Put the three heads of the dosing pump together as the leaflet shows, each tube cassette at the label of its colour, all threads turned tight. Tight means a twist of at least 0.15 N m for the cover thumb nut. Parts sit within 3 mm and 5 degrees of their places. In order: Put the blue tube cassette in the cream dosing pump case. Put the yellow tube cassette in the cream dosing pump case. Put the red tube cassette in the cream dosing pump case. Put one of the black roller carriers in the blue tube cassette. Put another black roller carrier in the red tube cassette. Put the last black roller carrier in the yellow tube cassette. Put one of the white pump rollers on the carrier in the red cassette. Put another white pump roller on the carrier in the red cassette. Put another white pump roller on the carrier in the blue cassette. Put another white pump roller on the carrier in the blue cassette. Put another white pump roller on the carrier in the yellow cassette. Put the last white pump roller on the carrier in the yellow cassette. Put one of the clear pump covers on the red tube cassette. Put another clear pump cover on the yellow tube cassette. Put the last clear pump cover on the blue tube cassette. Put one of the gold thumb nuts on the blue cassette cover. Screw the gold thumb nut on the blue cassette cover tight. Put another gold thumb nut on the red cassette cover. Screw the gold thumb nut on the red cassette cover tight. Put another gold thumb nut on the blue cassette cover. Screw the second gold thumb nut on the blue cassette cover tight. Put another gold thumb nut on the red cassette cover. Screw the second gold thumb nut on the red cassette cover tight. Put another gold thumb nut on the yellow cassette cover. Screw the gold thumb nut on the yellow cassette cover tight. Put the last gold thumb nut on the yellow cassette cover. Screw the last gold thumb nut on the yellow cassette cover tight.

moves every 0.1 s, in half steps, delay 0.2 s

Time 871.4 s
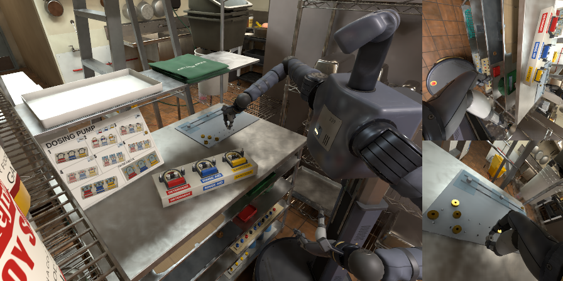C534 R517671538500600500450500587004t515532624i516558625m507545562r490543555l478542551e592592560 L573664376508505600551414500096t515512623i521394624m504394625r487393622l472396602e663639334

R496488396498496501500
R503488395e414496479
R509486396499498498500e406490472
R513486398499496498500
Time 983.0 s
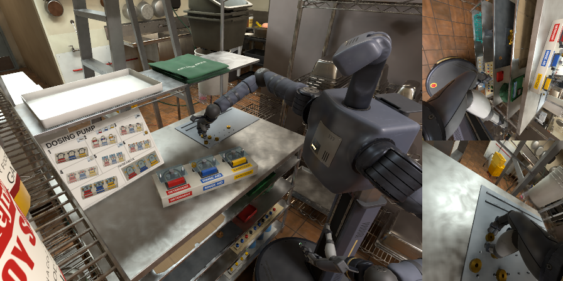C534 R482684542500600500457500590020t515529624i524564625m506563626r490540566l478540559e561604552 L579677371496505600551414506096t515512623i521394624m504394625r487393622l472396602e674652340

Rt500499500i500495500m500500499
Rm500500499
Rt500507498i499498499m500496498
Rt501513497i499497498m500493498r500500497l501500498
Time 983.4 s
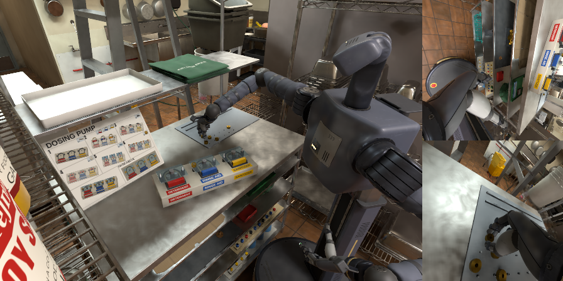C534 R482684542500600500457500590017t515528625i524559626m506561625r490540566l478540559e561604552 L579677371496505600551414506096t515512623i521394624m504394625r487393622l472396602e674652340

Rt501510498i499498499m500495499
Rt501510498i499497499r500500497l501500497
R500492500i499496499m500494498r500500497
R500480500t500510497l500500498
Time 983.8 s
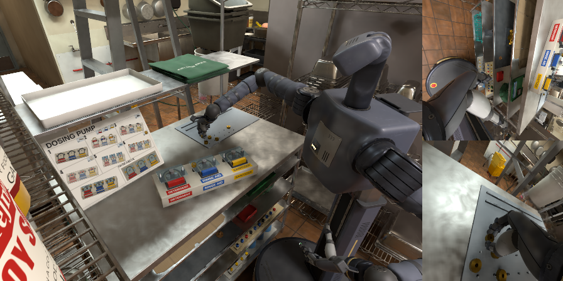C534 R482684542500600500457500590014t515531624i524559625m506560626r490540564l479540557e561604552 L579677371496505600551414506096t515512623i521394624m504394625r487393622l472396602e674652340

R494474487r500500497l500500498
R487478463500498500500l500500498
R476482437r500501497l500501498
R467480419500498500500e443486472
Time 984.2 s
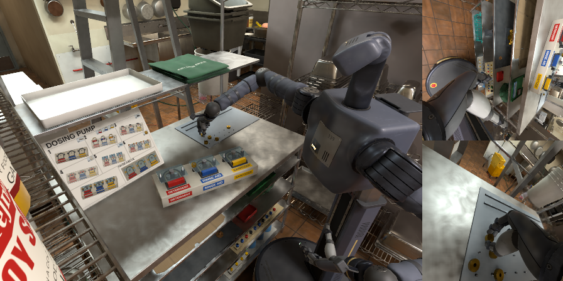C534 R481679539500600499456500590014t515531624i523559625m506560626r490540560l479540554e560604551 L579677371496505600551414506096t515512623i521394624m504394625r487393622l472396602e674652340

R463480410r500501498l500501498e436484464
R464478407502498499500e433484459
R465476409502496499500r500501498l500501498e435488455
R464474407e437484452
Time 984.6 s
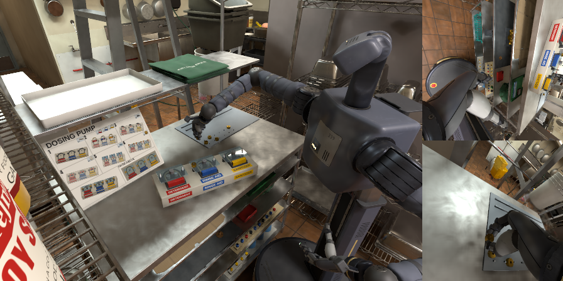C534 R473675520500600500455500589014t515531624i523559625m506560626r490541558l478541552e546601544 L579677371496505600551414506096t515512623i521394624m504394625r487393622l472396602e674652340

R464478407497498499500
R462478408499496498500m499493497r499502499
R463478410500496500500
R462476408
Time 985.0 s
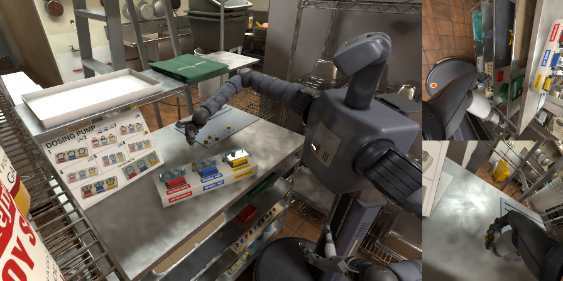C534 R466671502500600499453501588014t515531624i523559625m506560626r490541556l478542551e532598532 L579677371496505600551414506096t515512623i521394624m504394625r487393622l472396602e674652339

R464476407500498500500e450486430
R464478407500496500500e450488423
R464476407t500511497e457488423
R465478409498498501500
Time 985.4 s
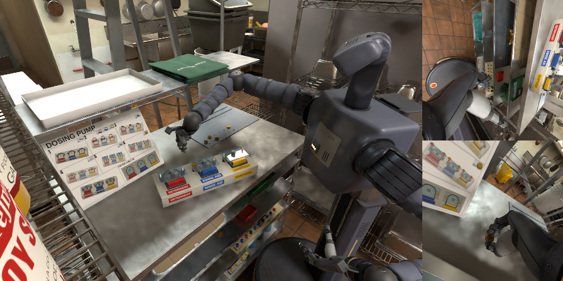C534 R458666482500600500451500587014t515531624i523559625m506560625r490543556l478542551e521596516 L579677371496505600551414506096t515512623i521394624m504394625r487393622l472396602e674652339

R463478410498496501500i500495498m500493497
R463478410t500513496m500492496
R464482407501498502500
R464490407501498502500t501514496
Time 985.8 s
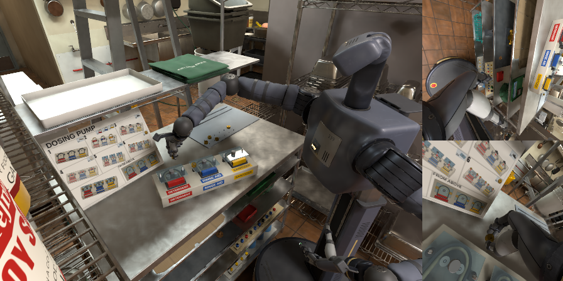C534 R449660459500600499449501586013t515531624i524559625m506560625r490543556l478542551e513596498 L579677371496505600551414506096t515512623i521394624m504394625r487393622l472396602e674652340

R468496417500496500500e485506406
R475498436e491502421
R485498460
R494500483
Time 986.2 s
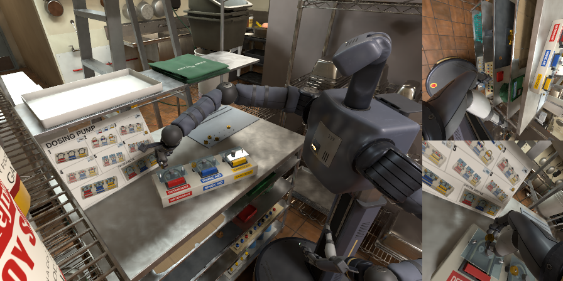C534 R443659443501600500448501585013t515531624i524559625m506560625r489543556l478542551e510597478 L579677371496505600551414506096t515512623i521394624m504394625r487393622l472396602e674652339

hold
hold
hold
hold
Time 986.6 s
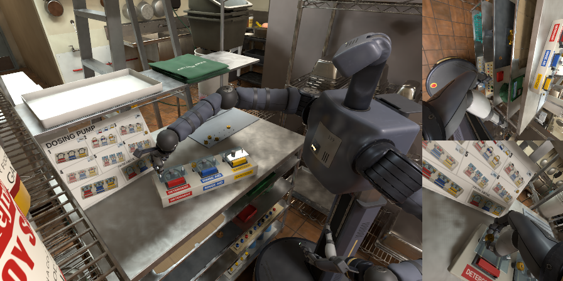C534 R441659439500600499447501585013t515531624i524559625m506560625r489543556l478542551e510597475 L579677371496505600551414506096t515512623i521394624m504394625r487393622l472396602e674652339

hold
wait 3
R499498503
hold
hold
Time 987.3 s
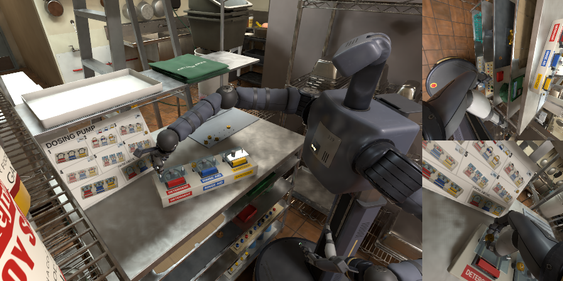C534 R441659439500600500447500585013t515531624i524559625m506560625r489543556l478542551e510597476 L579677371496505600551414506096t515512623i521394624m504394625r487393622l472396602e674652339

hold
R500506500 Le499490503
R499514498
R499514498
R500512500
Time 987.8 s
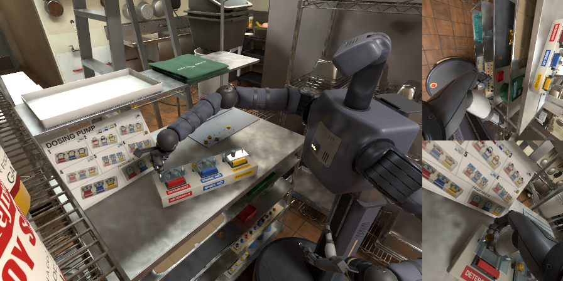C534 R441659439500600500447500585013t515531624i524559625m506560625r489543556l478542551e510597475 L579677371496505600551414506096t515512623i521394624m504394625r487393622l472396602e674651340

R500508500
R500510500
hold
hold
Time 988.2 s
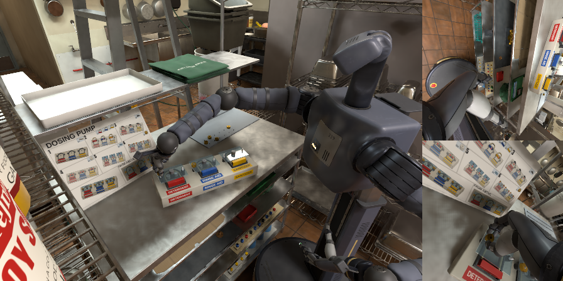C534 R441662439500600499447500585013t515531624i524559625m506560625r489543556l478542551e510599475 L579677371496505600551414506096t515512623i521394624m504394625r487393622l472396602e674651340

hold
R500502500
R500504500
R500506500
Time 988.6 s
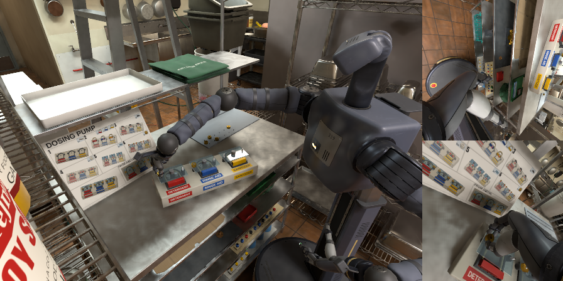C534 R441663439500600499447500585013t515531624i524559625m506560625r489543556l478542551e510599475 L579677371496505600551414506096t515512623i521394624m504394625r487393622l472396602e674651340

R501506502
hold
hold
Rt500510497i499497499m500494497
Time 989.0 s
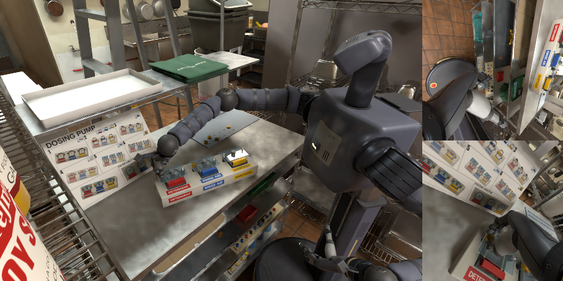C534 R441664439500600500447500585014t516530624i524559625m506560625r489543556l478542551e510600475 L579677371496505600551414506096t515512623i521394624m504394625r487393622l472396602e674651340

Rt500504499i500499500m500498499
Rt500499500i500501500m500501500
Rt500498500i500502500m500502500
Rt500497500i500504500m500503500
Rt500496500i500505500m500504500
Rt500495500i500507500m500507500r500498504l501498504
Rt500498500i500506500r500499504l500499503
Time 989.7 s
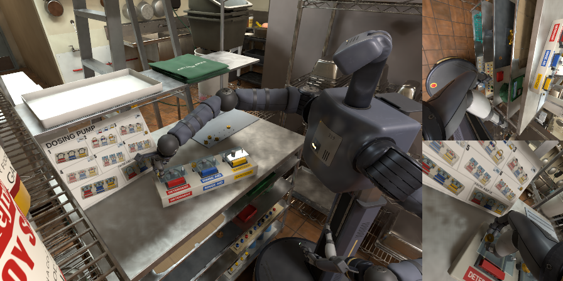C534 R441664439500600500447500585021t516527624i524563625m506563625r489543556l478542551e510600475 L579677371496505600551414506096t515512623i521394624m504394625r487393622l472396602e674651340

Rr500498507l501498506
Rl500499503
R497500495r500500504l500500503
R489502474i499500500r500500502l500500502
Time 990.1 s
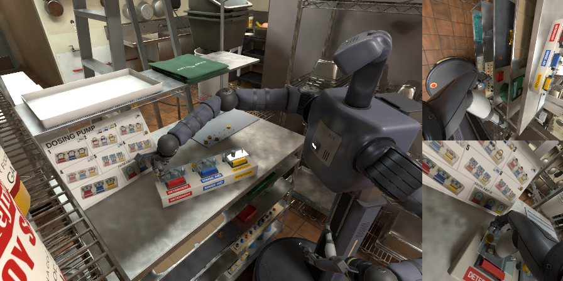C534 R441664439500600500447500585029t516524624i524568625m506569625r490540563l478539556e510600475 L579677371496505600551414506096t515512623i521394624m504394625r487393622l472396602e674651340

R487504456r500500502
R520502483503500501500
R559502523r500500502l501500501e500478568
R549502552m499492499
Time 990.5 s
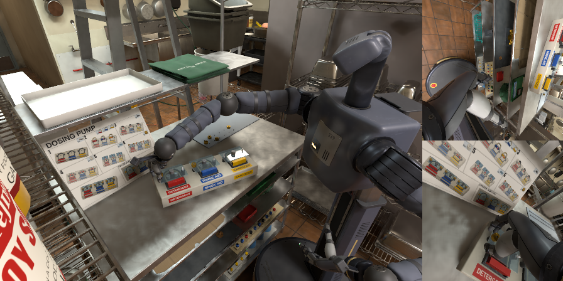C534 R442664435499600501447499585033t516525624i524569625m507576626r490540565l478539558e510601470 L579677371496505600551414506096t515512623i521394624m504394625r487393622l472396602e674651340

R507500561m500493499
R462498533m500499500l500500501
R434500484
R440502452
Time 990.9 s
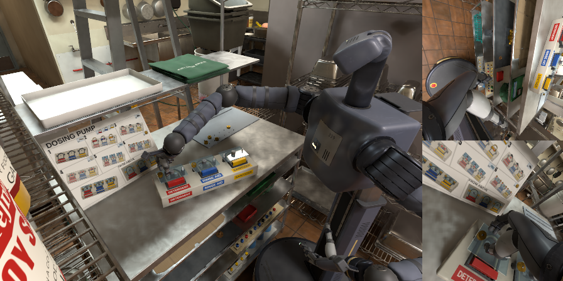C534 R441664444500600500448500585030t511523624i523569625m506568625r490541566l479539560e510599480 L580677372496505600551414507096t515512623i521394624m504394625r487393622l472396602e674651340

R478500441
R524502455t506507499
R559498497t501502500e497478549 Le500500500
R570496537498500501500e498468588
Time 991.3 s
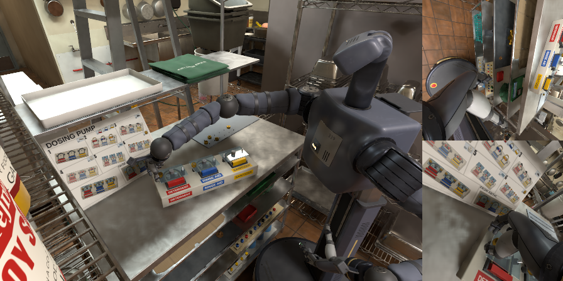C534 R439665433500600501447499585030t516525624i523569625m507572626r490541567l478539560e510602467 L579677371496505600551414506096t515512623i521394624m504394625r487393622l472396602e674651340

R542502557
R497500556
R453498519
R432502476
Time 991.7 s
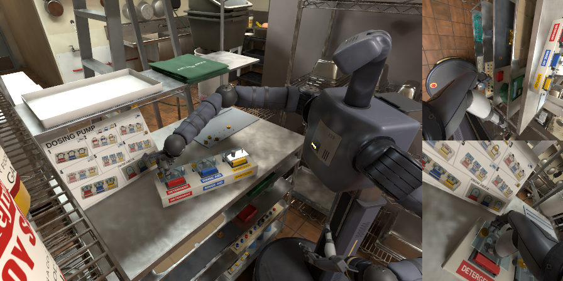C534 R444664445499600500447500585028t515525624i523569625m506569625r490541567l478539560e510598482 L580677371496505600551414506096t515512623i521394624m504394625r487393622l472396602e674651340

R446502451t502500500
R487500440t513506500
R532502460t506506499
R561500505t501502500e498478558
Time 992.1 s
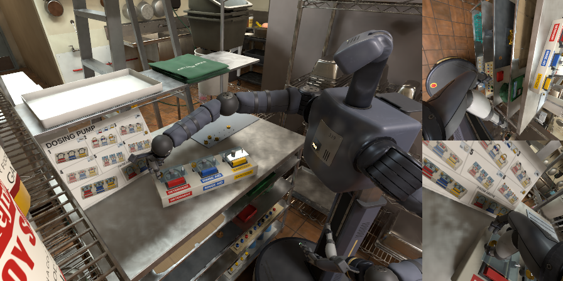C534 R436665435501600500447500585030t515523624i523569625m506569625r490541567l478539560e510602467 L579677371496505600551414506096t515512623i521394624m504394625r487393622l472396602e674651340

R567496544t499500500e498474588
R536500558m499492498e502484572
R486498551
R448500511i500499500
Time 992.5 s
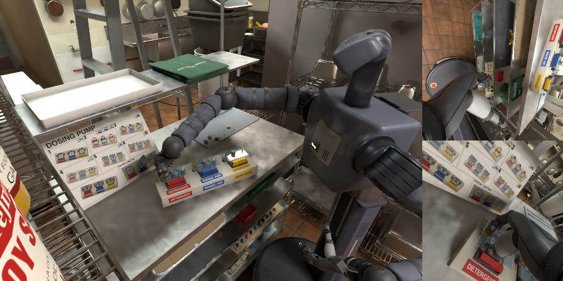C534 R446664442499600500447500585029t515525624i524570625m506569625r490541567l478539560e510598481 L579677371496505600551414506096t515512623i521394624m504394625r487393622l472396602e674651340

R430502470m500501500
R454502448
R495498442t512509500
R538502467t504504500
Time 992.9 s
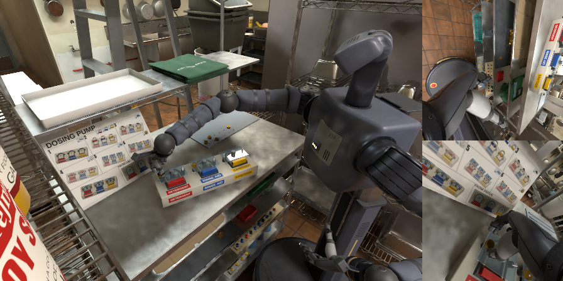C534 R436664437501600500447500585031t514523624i524569625m506569625r490541567l478539560e510602469 L579677371496505600551414506096t515512623i521394624m504394625r487393622l472396602e674651340

R567500513t501501500e498476569
R563498548t499500500m499498500e499470587
R525500560m498491498e502484564
R478498544i499495499m500497499e501500521
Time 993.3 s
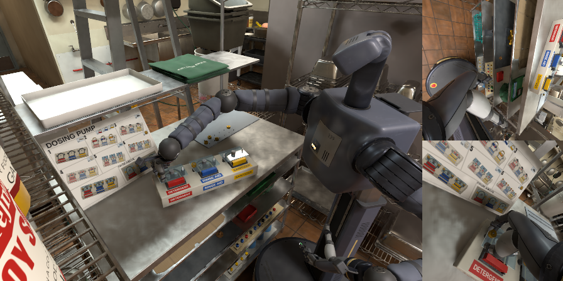C534 R445665439499600500447499585032t516525624i525573626m506571626r490541567l478539560e510598478 L579677371496505600551414506096t515512623i521394624m504394625r487393622l472396602e674651340

R442500501i500499500m500499500
R431502465
R462500446
R503500444t513509500
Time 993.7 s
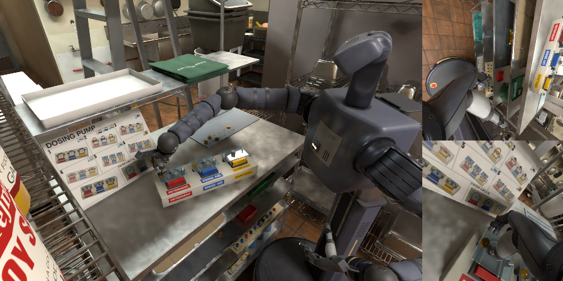C534 R437665441501600500447501585036t505517624i524569625m506568625r490541567l478539560e510601472 L580677371496505600551414506096t515512623i521394624m504394625r487393622l472396602e674652340

R546504476t504503500
R570498523t500501500
R558498553m499496499e499478587
R516500561m499493498e502484557
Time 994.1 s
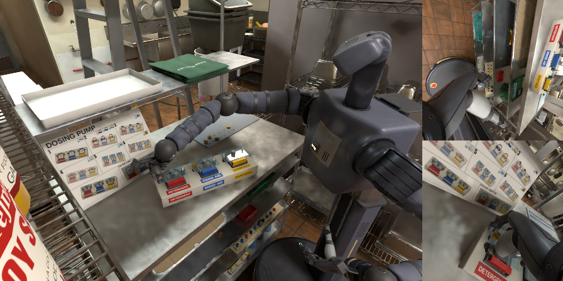C534 R445665438499600500447499585032t516525624i525574626m506571626r490541567l478539560e510600474 L579677371496505600551414506096t515512623i521394624m504394625r487393622l472396602e674652340

R469498538 L502500499
R436500492m501500500
R433502459m500501500
R470500443t509503500
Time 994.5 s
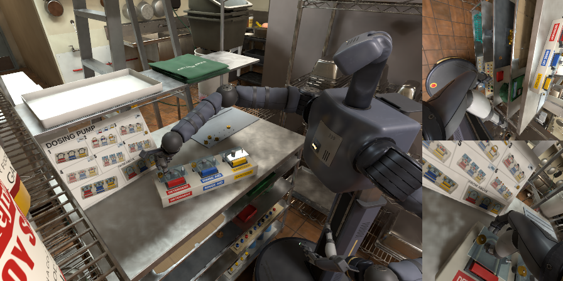C534 R440664443501600500447500585031t507522624i524569625m506568625r490541567l478539560e510600477 L580677371496505600551414506096t515512623i521394624m504394625r487393622l472396602e674652340

R513500448t511509500
R552502485t503502500
R573498531t500500501e498474588
R552500557t499499500m499494499e500480584
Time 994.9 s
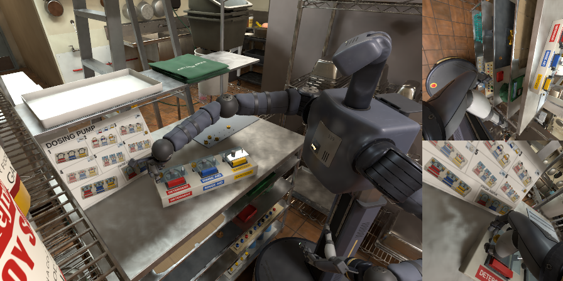C534 R442665435499600501447499585032t516525624i524569626m507576627r490541567l478539560e510601470 L579677371496505600551414506096t515512623i521394624m504394625r487393622l472396602e674652340

R506498560t499500500m500494499e503488550
R481498542m500498500e503496524
R486500516e502500511
Rm500501500
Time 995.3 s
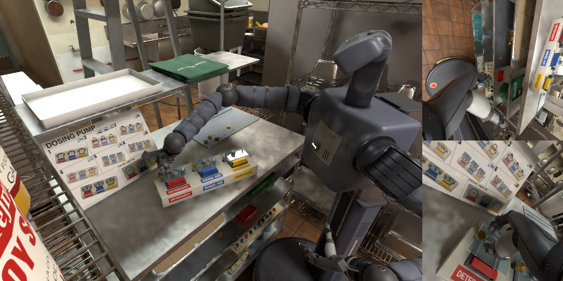C534 R444664445500600500447500585029t515525624i524569625m506568625r490541567l478539560e510598483 L579677371496505600551414506096t515512623i521394624m504394625r487393622l472396602e674652340

hold
hold
hold
R469500479
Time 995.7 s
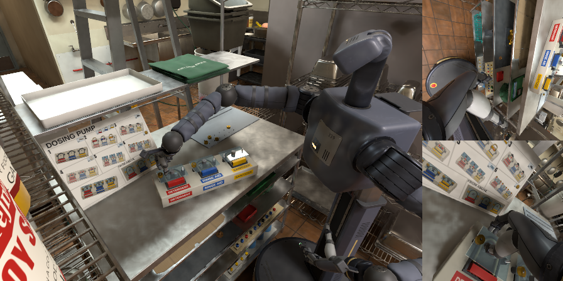C534 R444664446500600500447500585029t515525625i524569625m506569625r490541567l478539560e510598483 L579677371496505600551414506096t515512623i521394624m504394625r487393622l472396602e674651340

R437500462
R450500446
R489500436t514506501
R533504461t507506500
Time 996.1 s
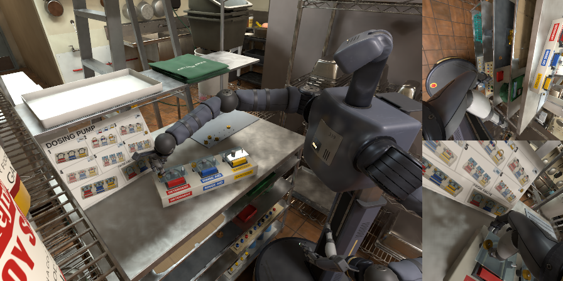C534 R436664439500600500447500585034t510520625i524569625m506569625r490541567l478539560e510602469 L580677371496505600551414506096t515512623i521394624m504394625r487393622l472396602e674651340

R563500511t501501500e498474565
R565496549
R534500564m498491498
R485498549m499496499
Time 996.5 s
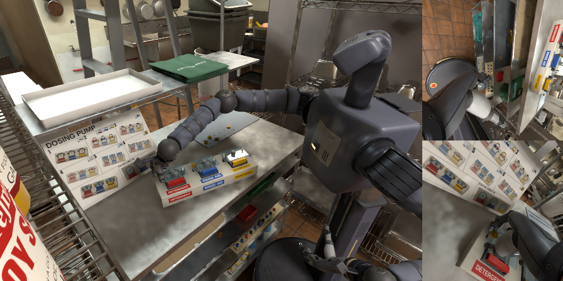C534 R445665438499600500447499585032t516525625i525573626m507572626r490541567l478539560e510598477 L579677371496505600551414506096t515512623i521394624m504394625r487393622l472396602e674651340

R445500506m500499500
R428504467
R458502446
R500498443t512509500
